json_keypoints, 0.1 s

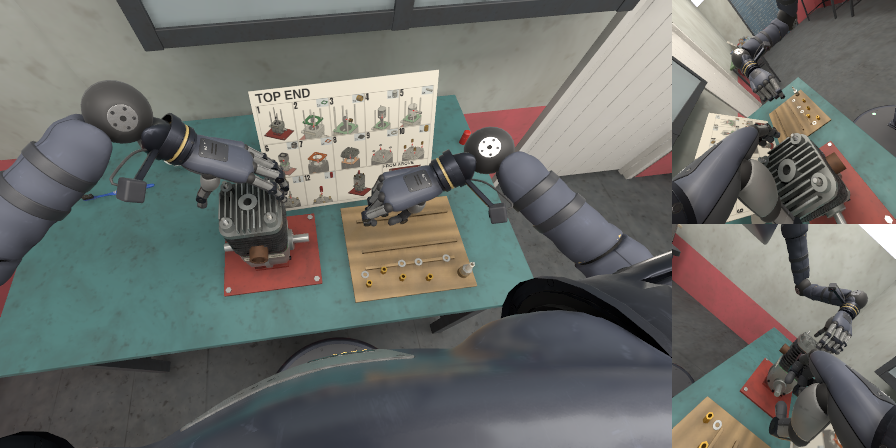R 352 -172 190, 1 37 -93, 1 93 37, 15, tips 17 26 106, 17 68 108, 6 43 74, -10 40 66, -21 39 59. L 435 60 249, -3 1 -100, 16 99 1, 96, tips 15 23 117, 21 -116 117, 4 -117 119, -12 -118 115, -28 -114 95. Base. Head -16 63. Camera 111 -17 732, 43 -12 -89, -27 -96 0
{"right": {"points": [351.0, -216.0, 301.7, 351.7, -188.4, 183.6, 352.0, -156.0, 196.3], "thumb": [17.0, 25.9, 106.5], "index": [17.3, 68.1, 107.7], "middle": [6.5, 43.3, 73.9], "ring": [-9.7, 40.0, 65.8], "little": [-21.1, 39.1, 59.3]}, "left": {"points": [438.1, 58.4, 369.3, 443.8, 117.4, 249.9, 425.7, 2.8, 248.8], "thumb": [15.2, 23.3, 117.0], "index": [20.9, -116.3, 117.5], "middle": [4.0, -117.3, 118.6], "ring": [-12.0, -117.6, 114.6], "little": [-28.0, -114.4, 94.5]}, "base": [0.0, 0.0, 0.000], "head": [-0.277, 1.102]}

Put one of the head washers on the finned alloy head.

{"right": {"points": [339.3, -248.4, 270.9, 339.4, -230.3, 151.0, 339.6, -197.1, 161.1], "thumb": [16.9, 26.1, 106.5], "index": [17.3, 68.5, 107.7], "middle": [6.5, 43.3, 74.0], "little": [-20.9, 39.0, 59.4]}, "left": {"points": [440.4, 67.1, 398.5, 445.3, 123.8, 277.9, 430.6, 8.7, 279.0], "thumb": [15.7, 23.2, 116.9], "middle": [4.0, -117.2, 118.6], "ring": [-12.0, -117.7, 114.6], "little": [-28.6, -114.8, 94.5]}, "head": [-0.278, 1.102]}
